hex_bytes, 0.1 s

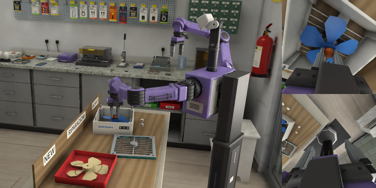R 268 337 2001, 0 100 0, 66 0 75, 94. L -135 696 1691, 0 100 0, -96 0 -28, 28. Base. Camera 787, 1 31 95, 100 -5 0

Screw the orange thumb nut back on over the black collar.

8008008008008008000008007FF8007F38028018F8800800800
